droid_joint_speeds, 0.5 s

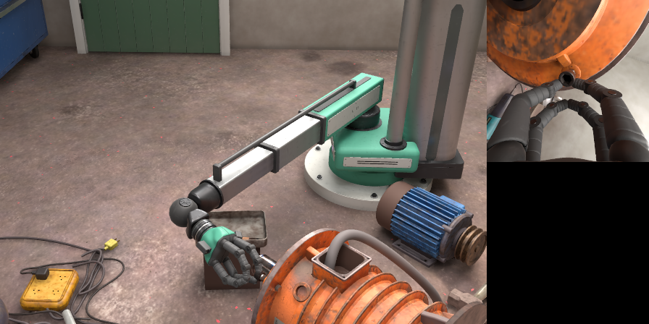R joints -55 218 218 78 -81 -107, 401 917 292, -70 68 -21, -37 -10 92, 12, tips 18 -14 145, 18 13 145, -18 4 143, -18 -6 143. Torso joints 12. Camera 349 1907 1184, 6 -86 -51, -100 -6 -1

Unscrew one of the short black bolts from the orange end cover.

[0.00, -0.013, -0.013, 0.08, 0.01, -1.77, 1.00, 0.001, -0.019, 0.012, 0.000, 0.029, 0.020, 0.000, 0.023, 0.017, 0.000, -0.022, 0.017, -0.001]
